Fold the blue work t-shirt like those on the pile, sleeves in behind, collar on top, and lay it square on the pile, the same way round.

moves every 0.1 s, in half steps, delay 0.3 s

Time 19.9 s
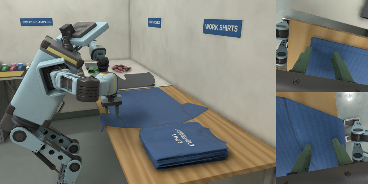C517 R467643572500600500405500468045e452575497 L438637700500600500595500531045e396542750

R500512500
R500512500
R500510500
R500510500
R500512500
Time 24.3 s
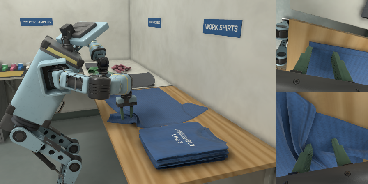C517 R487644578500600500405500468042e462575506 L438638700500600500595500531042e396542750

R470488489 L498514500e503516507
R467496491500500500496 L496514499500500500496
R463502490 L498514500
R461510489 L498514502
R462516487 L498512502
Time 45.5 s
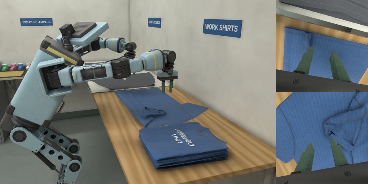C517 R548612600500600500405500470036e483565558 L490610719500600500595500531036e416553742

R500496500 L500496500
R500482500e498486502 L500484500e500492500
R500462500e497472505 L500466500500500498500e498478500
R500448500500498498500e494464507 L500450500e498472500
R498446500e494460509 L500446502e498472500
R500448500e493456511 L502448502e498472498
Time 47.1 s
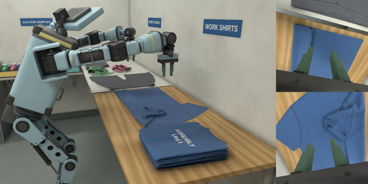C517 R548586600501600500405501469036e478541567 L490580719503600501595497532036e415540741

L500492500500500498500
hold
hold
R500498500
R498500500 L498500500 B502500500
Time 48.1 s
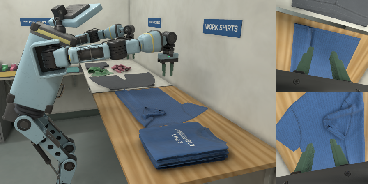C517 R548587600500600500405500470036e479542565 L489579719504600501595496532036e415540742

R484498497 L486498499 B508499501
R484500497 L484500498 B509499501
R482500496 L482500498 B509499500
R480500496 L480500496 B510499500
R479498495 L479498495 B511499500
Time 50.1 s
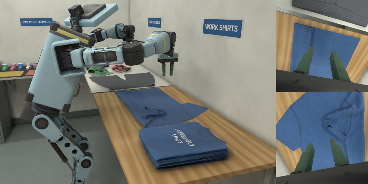C517 R548587600500600500405500469036e501544539 L489579719504600501595496532036e423541759

R466500495 L467500493 B517498501
R466500495 L466500495 B518498501
R466500495 L467500493e482504508 B518498500
R467500493 L467500493e482506508 B517497500
R466500495 L466500495e482508508 B517497500
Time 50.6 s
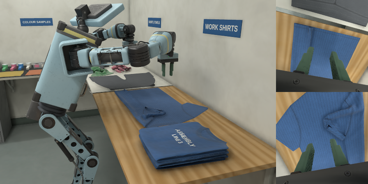C517 R548587600500600500405500469036e509545535 L489579719504600501595496532036e425540764

R465498492 L467498493e480500508 B516498501
R467500493 L469498493e482502506 B516498501
R468500495 L470500495e482502506 B516498501
R471502493 L470502495 B516498500
R471500493 L473500494 B515498500
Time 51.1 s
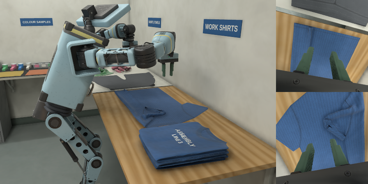C517 R548587600500600500405500469036e515545531 L489579719504600502595496532036e429541767

R471500493 L473498494 B514498500
R470500495 L471498493 B514498501
R472500496 L473498494 B513498501
R477500495500502500500 L476500497 B513498500
R477500495 L479500495 B512498500
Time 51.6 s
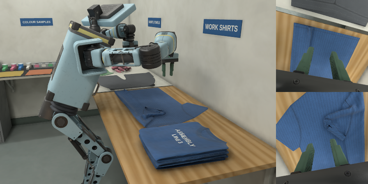C517 R548587600500600500405500469036e521545529 L489579719504600501595496532036e432541770

R479500495 L479500495 B511499500
R480500496 L479500495 B510499501
R480500498 L480500498 B510499501
R482500498 L482500496 B509499500
R484500497 L486500497 B508499500
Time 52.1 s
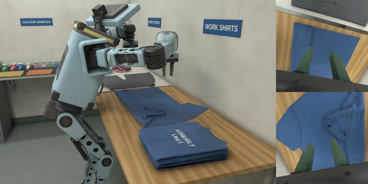C517 R548587600500600500405500469036e526546527 L489579719504600501595496532036e433541772

R486500497 L486500497 B507499500
R486500497 L488498497 B506499500
R490500498 L490498498 B505499500
R492500498 L492500498 B504499500
R494500499 L494500499 B503499500
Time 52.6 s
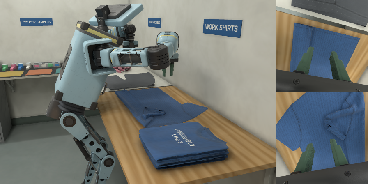C517 R548587600500600500405500469036e529546526 L489579719504600501595496532036e435541774

R494500499 L496500499 B502500500
L496500499
hold
hold
hold
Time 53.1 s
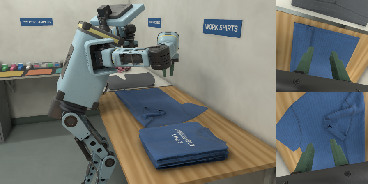C517 R548587600500600500405500469036e530546526 L490579719504600501595496532036e436541774

hold
hold
L500500502
L499500504500498500500
L498500508502498500500
L499500512502496500500
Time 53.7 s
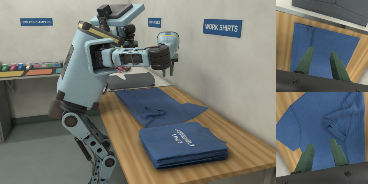C517 R548587600500600500405500469036e530546526 L489579719504600501595496532036e435541774

L499500514502496500500e488492499
L498500518504494499500e486486499
L498498520504492499500e484490500
L497498524504492501500e481492502
L496500528504492501500e477494503
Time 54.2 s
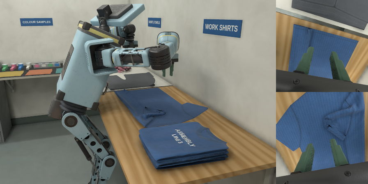C517 R548587600500600500405500469036e530546526 L489579723504600504593495536036e433539774

L495498530504490499500e475490501
L493500533504488499500e469490501
L492500535504488501500e471494502
L492500537502488500500e469498501
L489502539502486498500e465500500
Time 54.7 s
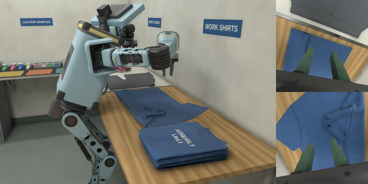C517 R548587600500600500405500469036e530546526 L488579730503600507590494544036e426537775

L487504538502486498500e463500500
L487504538500486500500e465504500
L487506538500486500500e465508500
L485508538500484500500e463508500
L484510535498484500500e463514500
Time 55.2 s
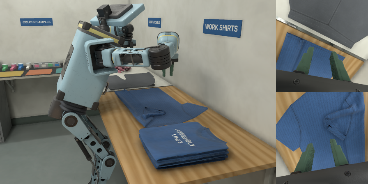C517 R548587600500600500405500469036e530546526 L485580740503600509584493555036e417537775

L484512533497486497500e464518498
L485518531495486497500e466522496
L488520528494488499500e469528499
L488522524492488498500e476532497
L491526521492490498500
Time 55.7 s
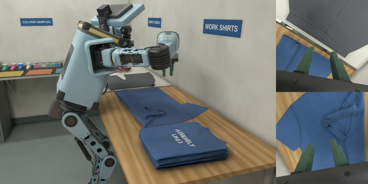C517 R548587600500600500405500469036e530546526 L481583750503600507575493566036e408542774

L495528515490492498500
L498532510490492498500e486536499
L501532504490494498500e490532498
L504532499488496497500e495524497
L512532494488500497500e498510498
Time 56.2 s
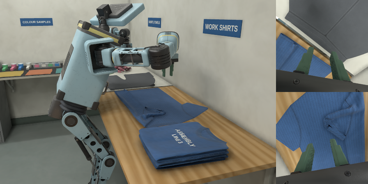C517 R548587600500600500405500469036e530546526 L479590755505600498569498573036e402551774

L517532489488502497500e504496499
L520532484490502498500e511480505
L523532479490504498500
L526530475490508498500
L531528472492510498500
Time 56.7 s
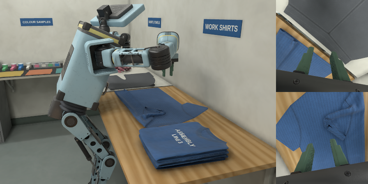C517 R548587600500600500405500469036e530546526 L482599753507599488568504573036e403552774

L534524469494510499500
L535522465494512499500
L535520465494514499500
L536516465496514499500
L536512465500514498500
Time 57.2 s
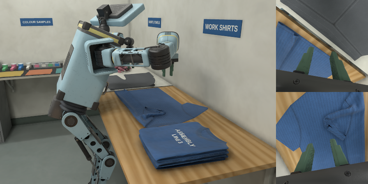C517 R548587600500600500405500469036e530546526 L490606745506598481574508566036e413539775

L535510465500514498500
L532508466502516498500
L532506468504516499500
L529504470504514499500
L527504471504514499500
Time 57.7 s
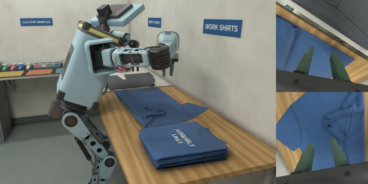C517 R548587600500600500405500469036e530546526 L500609736504598480583508555036e430529772

L526502475506514499500
L523500479508514500500
L523500481508512500500
L520500482508512500500
L518500485510512500500
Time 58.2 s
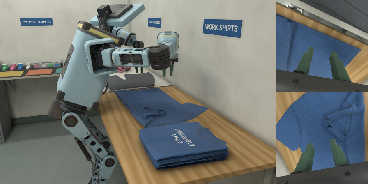C517 R548587600500600500405500469036e530546526 L507610729502599485590505544036e443524768

L515498489510510500500
L514498493508508500500
L513498495506508499500
L512498494506506499500
L509498496506506499500
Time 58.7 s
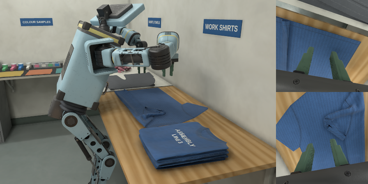C517 R548587600500600500405500469036e530546526 L512610725500600494593502535036e452520763

L507498497506504501500
L504498499506504501500
L504498499
L502498498502502498500
hold
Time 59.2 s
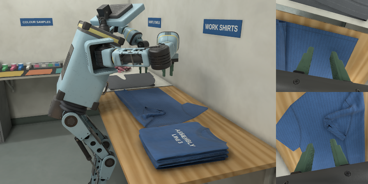C517 R548587600500600500405500469036e530546526 L514609724500600499595501531036e457518760

L500500500
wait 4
L500500502
L499500506
L498500508
hold
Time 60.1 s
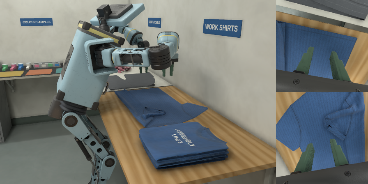C517 R548587600500600500405500469036e530546526 L514609724500600500595500530036e457518760

hold
hold
R518508502 L508504502
R536518506 L517510506e512518503
R547526509 L524514510e515530505
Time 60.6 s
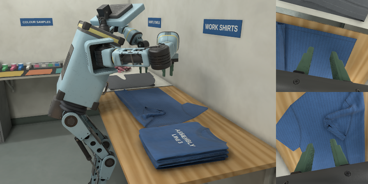C517 R548587600500600500405500469036e530546526 L514609725500600500595500530036e456518760

R551530509 L528516512e518528502
R555532510 L530516511e521520497
R557534509 L531516509500500500500e521526499
R559540509 L530520511e520532500
R561544510 L530526511e521530499
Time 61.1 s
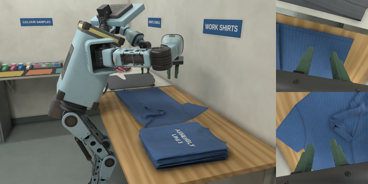C517 R558593602500600500405500469036e533548530 L520612727500600500595500530036e460523761

R561544510 L532524511e524524493
R557550509 L530528511500498500500
R556550508 L531528509
R555550510 L529530509
R551554509 L526532510
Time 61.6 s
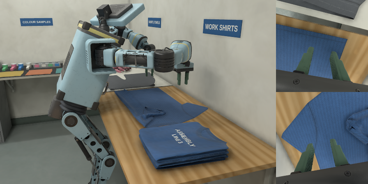C517 R574604604499600500405499469036e537553538 L528618730500600500595500530036e466530760

R547556509 L524532510
R543556508 L523534507
R538554506 L519534506
R534554505 L517534506
R532552505 L515534505
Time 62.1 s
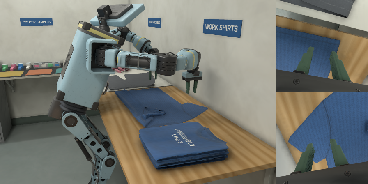C517 R588619607499600500405499469036e540560547 L536626732500600500595500531036e473536757

R525552506 L511534505
R521550505 L509532504e511530496
R518548502 L507530504e506532499
R516544502 L507528504500498500500e504536501
R512538503 L507524504e504528499
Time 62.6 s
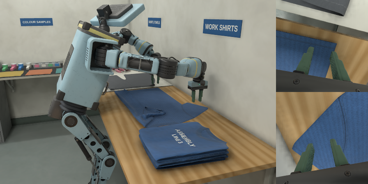C517 R596633608500600500405500469036e542566556 L540635734500600500595500531036e477543755

R508532502 L503524503e504526499
R504518501 L502512500
R502506500
hold
L500500500
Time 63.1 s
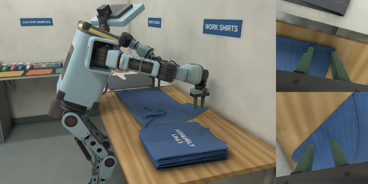C517 R599644609500600500405500469036e542571561 L541642734500600500595500531036e478550755

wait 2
L500500498
L503500495
L504500493e502508498
Le500506500
hold
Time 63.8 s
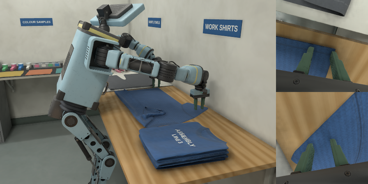C517 R599644609500600500405500469036e542571561 L542642734500600500595500531036e478549754

hold
hold
R500502500
R500508500 L500506500
R500516500 L500514500
R500518500 L500516500
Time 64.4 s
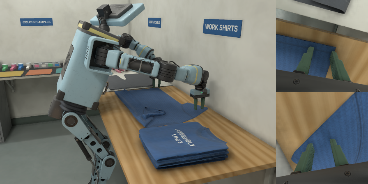C517 R599644609500600500405500469036e542570561 L542642733500600500595500531036e478550754

R500516500 L500514500
R500512500 L500510500
R500510500
R502508500 L500508500
L500506500
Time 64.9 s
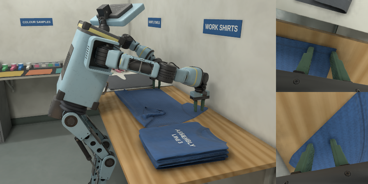C517 R599648609500600500405500469036e541572562 L542645733500600500595500531036e478551754

hold
R500506500500500500494 L498506500500500500493
R498506500
R496504499500502500490 L496506499500500500490
R496506499500502500496 L496504499
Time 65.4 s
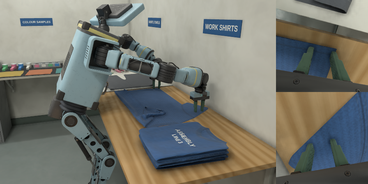C517 R599648609500600500405500469034e541572562 L542645733500600500595500531034e478551754

R496506499500500500497 L494504499500500502497
R495504497 L494506499
R495506497500500500495 L494506499500500500495
L492506498
R497506497500500500495 L494506499500500500496
